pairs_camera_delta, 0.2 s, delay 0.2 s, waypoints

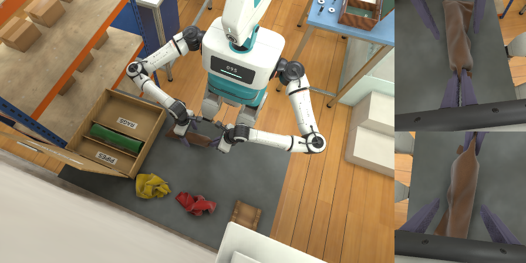R -32 25 1225, 20 46 86, -38 85 -36, 94. L 79 62 1184, -39 22 89, 38 -85 37, 6. Base. Camera 1983, -2 -41 -91

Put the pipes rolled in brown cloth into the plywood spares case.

R: position x=+4 y=+13 z=+20 rotation rx=-0.2 ry=+0.2 rz=+0.1 grip=-6 | L: position x=+0 y=+0 z=+0 rotation rx=+0.1 ry=-0.1 rz=+0.0 grip=-1 | base forward=+0 left=+0 turn_left=+0.0
